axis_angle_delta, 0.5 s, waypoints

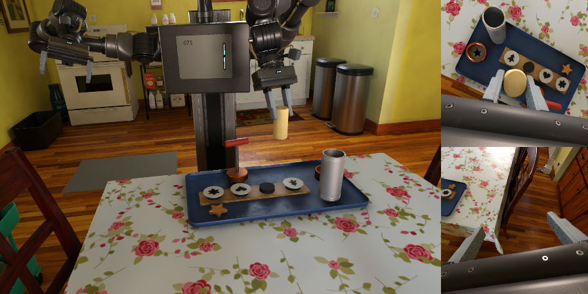R 499 -363 317, 79 21 -58, 46 -83 32, 110. L 566 260 208, 37 20 -91, 47 -88 0, 37. Base. Camera 1356 174 458, -91 -10 -40, -9 100 -4

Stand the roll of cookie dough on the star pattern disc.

right position: 0.0 0.0 0.0; rotation: -0.77 -0.23 -0.59 0.1
left position: -1.2 12.8 -4.7; rotation: -0.03 0.01 -1.00 6.5; gripper: 3.6
